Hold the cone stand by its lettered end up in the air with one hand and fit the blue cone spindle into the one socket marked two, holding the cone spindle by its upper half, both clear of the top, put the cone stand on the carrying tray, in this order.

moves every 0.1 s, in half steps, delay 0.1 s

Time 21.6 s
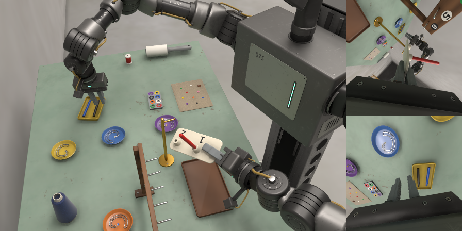C545 R418707477508599514400508501019e454618509 L511672392437517576453414481004e606661302

R452528527511516512500 L505494497511502499500
R474514514
hold
hold
hold
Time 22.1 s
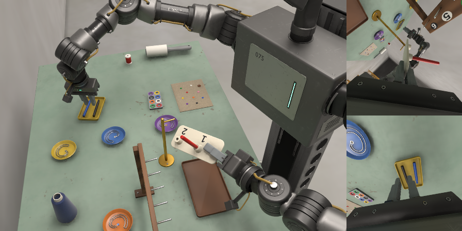C545 R408712483503598520401501513019e452623504 L512671391438512577453416475004e608663302

hold
hold
R489506504
R476514506
R465526509
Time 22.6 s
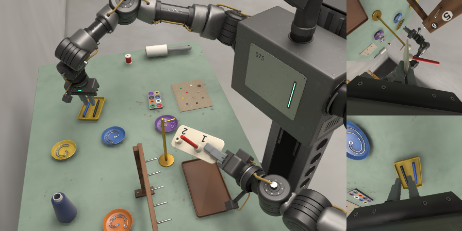C545 R407713484503598520401500512019e452624504 L512671391438512577453416475004e608663302

R458536511
R465542509500498500500
R478544507
R489540504
R496534502
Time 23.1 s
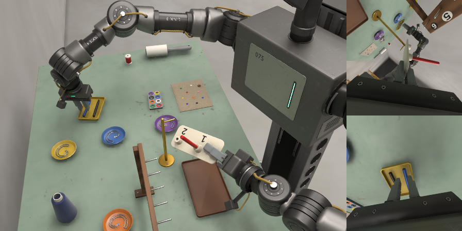C545 R399722485503598520401501512019e450632498 L512671391438512577452416475004e608663302

R497526500
R500520500
hold
hold
hold
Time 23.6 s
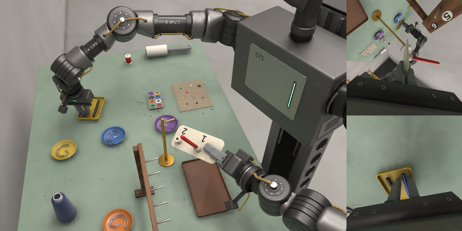C545 R399727486503598520401501511019e450637497 L512671391438512577453416475004e608663302

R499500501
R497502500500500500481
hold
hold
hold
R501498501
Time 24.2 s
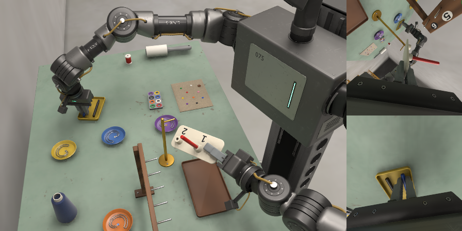C545 R399727486503598520401500511009e450637496 L512671391438512577452416475004e608663302

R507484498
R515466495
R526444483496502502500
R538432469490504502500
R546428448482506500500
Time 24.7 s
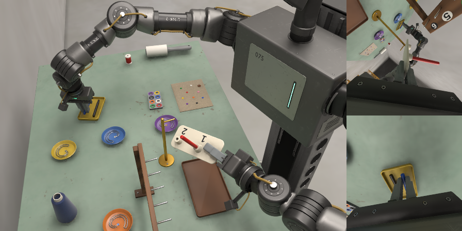C545 R401722484502598519401500512009e450632500 L512671391438512577452416475004e608663302

R552432426474506499500
R556434413470508498500
R557438409467510498500
R558438410464510498500
R561438410464510498500 L500498503
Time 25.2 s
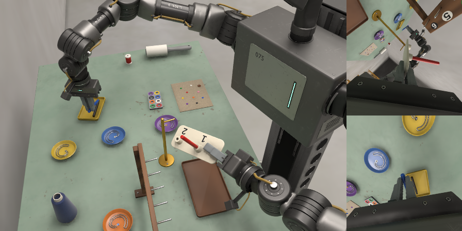C545 R413706467502600500402502517009e453622511 L512671391438512577453416475004e608663302

R563438411464510495500
R565440411464510495500e508492534 L499500501
R567442412466508494500
R570440412464508495500
R570440415466508494500
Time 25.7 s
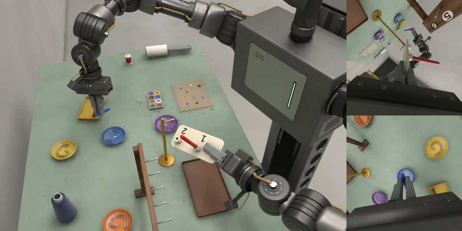C545 R428691446503596472403510524009e455620521 L512671391438512577452416475004e608663302

R571440416466508494500
R573440415464508492500 L499500501
R577442416464508492500e501506511
R577442419464508492500
R579442420464508492500
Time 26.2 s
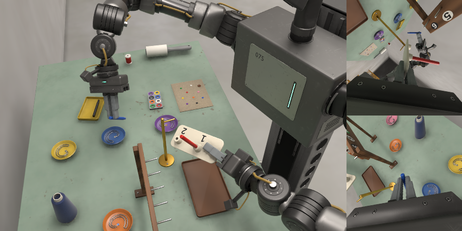C545 R445677426504584446406521526009e455622525 L512671391438512577453416475004e608663302

R580444421465508491500
R582444423465506491500 L499498501
R585444425465506491500
R585446428465506491500e494502471
R578454439470506492500 L500500500
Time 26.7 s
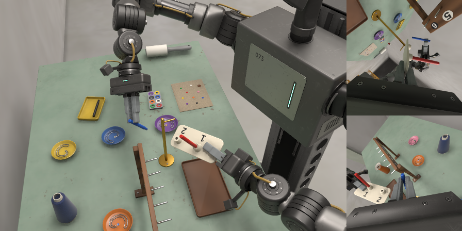C545 R464664408504566425409534524009e454623522 L511671392438512577452416475004e607663302

R568464451474504493500
R552478466480502496500
R540488476486500495500
R523496489491500498500
hold
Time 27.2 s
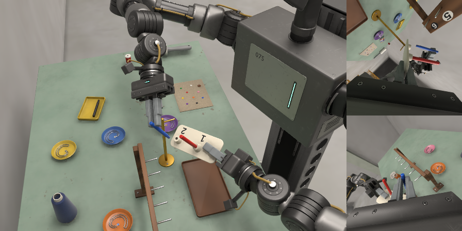C545 R479656396504549413412543520009e453624515 L511671392438512577453416475004e607663302

hold
hold
R500500500504498498500
R501500501507498498500
R504502501508496497500
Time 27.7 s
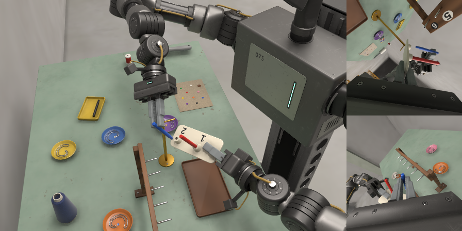C545 R480656396505549413412544519009e452625514 L511671392438512577453416475004e607663302

R506504502508496497500
R507508504507498498500
R507510507506498500500
R506508505
R503504503
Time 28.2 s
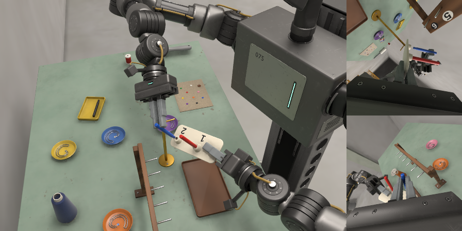C545 R481657397508554416412544520009e453623513 L511671392438512577453416475004e607663302

hold
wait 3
R500500500499502499500
R504504501
R506508502
R507510504
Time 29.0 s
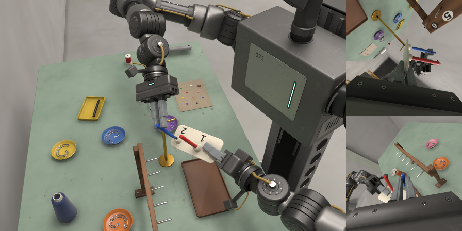C545 R482658397508553416413544520009e453623513 L511671392438512577453416475004e607663302

R506510502
R506510502
R506510502
hold
hold
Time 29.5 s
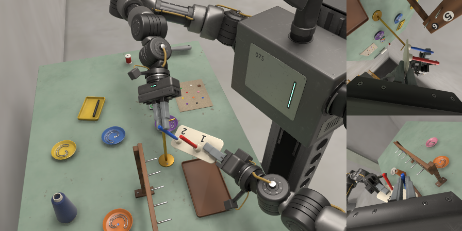C545 R483660398508553416413544520009e452624513 L512672392438513577452416475004e607663302

hold
R503504503
R503508505500500497500
R503512505
R503514505500500497500
R504514504500500497500
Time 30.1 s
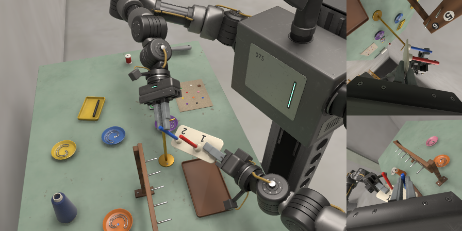C545 R484662398508553415413545520009e452626513 L512672392438513578451416476004e607662302

R506514505501502496500
R506514505e500500503
R506514505 L499494499503496505500
R506514505501500499500
R506514505
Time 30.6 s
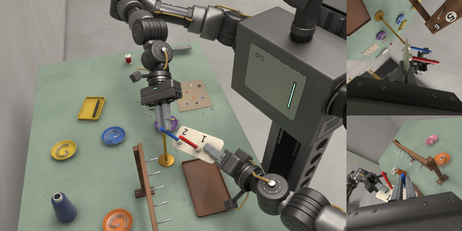C545 R484664399508552415415547521009e452627514 L512672392439515578450417476004e607662302

R504512504501498499500
hold
hold
hold
R501498499504498504500
R500488494505496507500
